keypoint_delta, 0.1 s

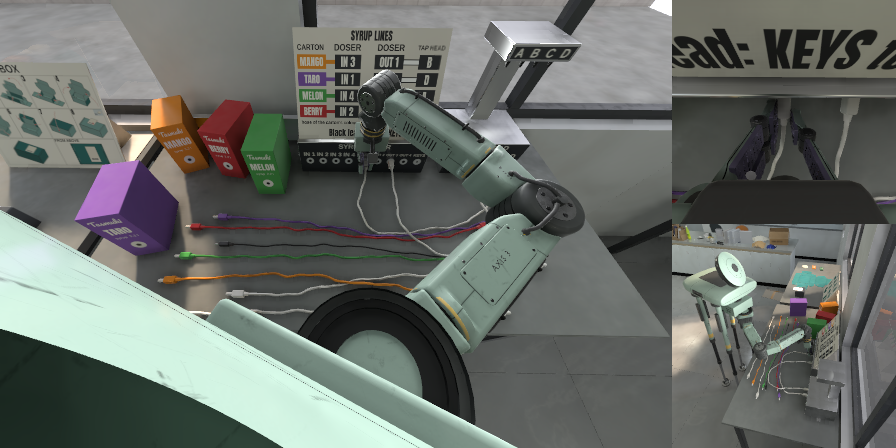R 93 486 538, 1 98 21, 100 -1 -2, 15. Base. Head 24 57. Camera 550, 0 84 55, 100 0 0

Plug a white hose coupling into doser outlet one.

R500501507506498504494498504 B500500500 E501499
